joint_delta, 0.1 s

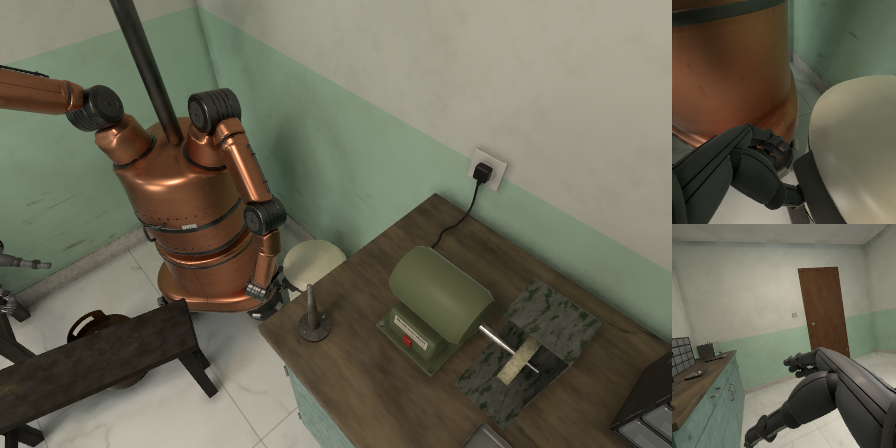R joints 4 38 1 97 -78 -46 97, 603 -35 1004, 8 92 -38, 96 3 28, 81, tips 13 -10 103, 18 89 104, 3 90 105, -11 90 102. L joints 47 111 4 60 113 -48 91, 169 297 334, -30 57 -77, 59 74 32, 49, tips 13 -8 104, 18 -70 106, 3 -70 105, -11 -70 102. Torso joints 16. Camera 978 575 1626, -66 -5 -75, -5 100 -2

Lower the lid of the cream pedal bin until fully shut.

L494507508487502498496501t501501500i500500500m500501500r500500500
